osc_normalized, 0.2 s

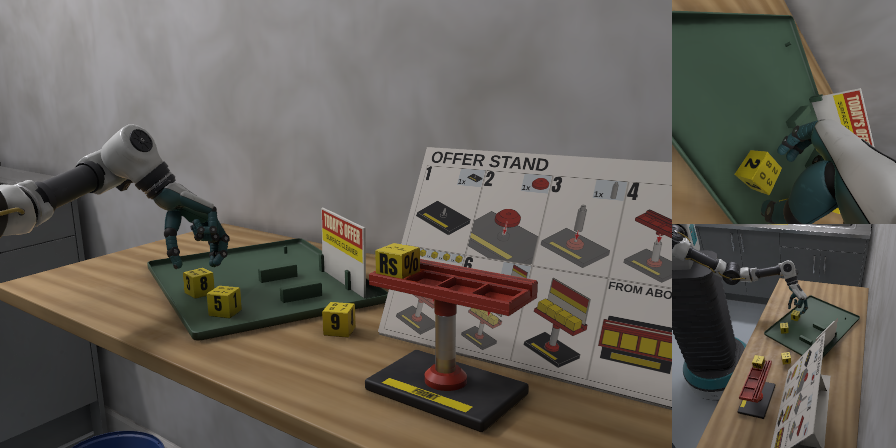R 617 -311 67, -32 -30 -90, 87 -46 -16, 56, tips 15 11 125, 24 82 125, 7 82 126, -10 40 66, -21 39 60. Base. Camera -337 -1053 424, 87 42 -25, 43 -90 -4

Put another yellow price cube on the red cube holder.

[-0.003, 0.001, -0.090, 0.016, 0.003, 0.001, -0.17, 0.000, 0.000, 0.000, 0.000, 0.000, 0.000, 0.000, 0.000, 0.000, 0.000, 0.000, 0.000, 0.000, 0.000, 0.000, 0.000, 0.000, 0.000]
